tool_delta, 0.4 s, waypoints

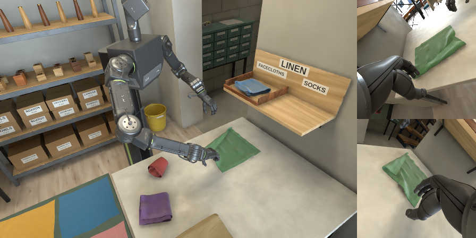R 94 822 758, 11 99 10, 75 -14 65, 42, tips 12 12 104, 18 67 105, 3 67 105, -10 67 102, -23 69 92. L 136 777 1126, 6 100 -4, -76 7 65, 36, tips 13 -15 104, 17 -63 105, 3 -65 105, -11 -63 102, -23 -64 92. Base. Camera 907, -4 58 81, 100 8 0

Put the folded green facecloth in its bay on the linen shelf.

R488516505501501499501t500500500i500500500m500500500l500500500 L553466516496501514489t500495500i500504500m500503500r500500500l500500500
